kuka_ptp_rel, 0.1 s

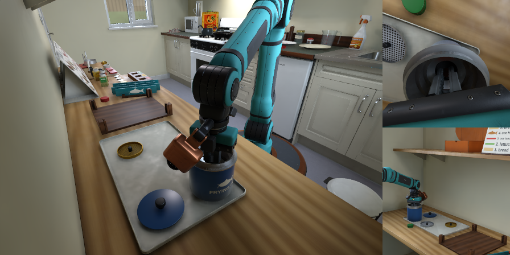R joints 0 6 104 0 70 -5, 699 2 80, 0 0 -100, -9 100 0, 13. Camera 1075 169 440, -74 -45 -51, -51 86 -2

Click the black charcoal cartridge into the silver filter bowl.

PTP_REL {A1 0.05, A2 0.03, A3 0.03, A4 0.00, A5 -0.06, A6 -0.05}
GRIP(0.0)
